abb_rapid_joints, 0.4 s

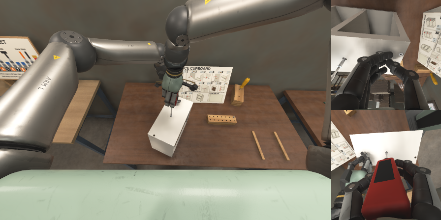R joints 121 15 -114 109 -64 22 28, 465 -27 419, 2 3 -100, -91 41 0, 36, tips 0 -22 143, 23 27 146, 0 31 146, -23 -15 137. L joints 94 5 -116 69 -51 29 -44, 564 -63 279, -15 -34 -93, 91 -42 0, 0, tips 0 8 144, 23 6 140, 0 -6 147, -23 -2 145. Torso joints 921. Base. Head 0 57. Camera 120 0 854, 54 0 -84, 0 -100 0
T_ROB_R: MoveAbsJ [120.6,14.5,-114.3,109.4,-63.6,21.7,28.2], vmax, fine, tool0;
T_ROB_R: g_MoveTo 35.7;
T_ROB_R: Set_thumb [0.0,-22.3,142.6];
T_ROB_R: Set_index [23.0,27.3,145.7];
T_ROB_R: Set_middle [0.0,31.1,146.2];
T_ROB_R: Set_ring [-23.0,-15.2,136.6];
T_ROB_L: MoveAbsJ [94.1,5.5,-116.1,69.2,-51.0,28.6,-43.9], vmax, fine, tool0;
T_ROB_L: g_MoveTo 0.0;
T_ROB_L: Set_thumb [0.0,8.4,144.3];
T_ROB_L: Set_index [23.0,6.1,139.7];
T_ROB_L: Set_middle [0.0,-6.1,147.3];
T_ROB_L: Set_ring [-23.0,-1.8,145.4];
Set_torso [921.0];
Set_base [0.0,0.0,0.0];
Set_head [0.0,57.3];

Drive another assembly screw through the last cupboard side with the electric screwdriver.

T_ROB_R: MoveAbsJ [119.0,14.5,-115.1,109.1,-63.0,20.6,28.7], vmax, fine, tool0;
T_ROB_R: g_MoveTo 20.4;
T_ROB_R: Set_thumb [0.0,13.6,122.7];
T_ROB_R: Set_index [23.0,3.5,138.9];
T_ROB_R: Set_middle [0.0,3.6,138.0];
T_ROB_R: Set_ring [-23.0,-15.5,136.3];
T_ROB_L: MoveAbsJ [93.3,5.0,-116.5,67.7,-50.7,29.7,-44.6], vmax, fine, tool0;
T_ROB_L: Set_thumb [0.0,5.6,143.3];
T_ROB_L: Set_index [23.0,-2.1,145.7];
T_ROB_L: Set_middle [0.0,-2.3,145.4];
T_ROB_L: Set_ring [-23.0,-2.1,145.5];
Set_torso [919.5];
Set_base [-0.1,0.1,0.0];
